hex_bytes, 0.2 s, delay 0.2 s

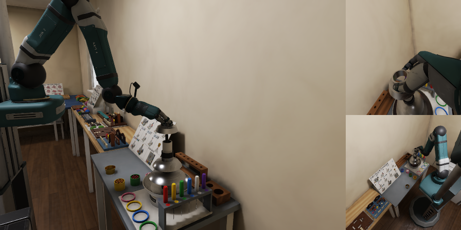R -27 209 806, 62 61 48, 61 0 -79, 28, tips 15 17 124, 14 74 125, 7 45 63. Base. Camera 564, 0 22 98, 100 0 0

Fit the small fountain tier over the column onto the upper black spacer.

75A80687B800800800DE5800800800800800800800800800800800800
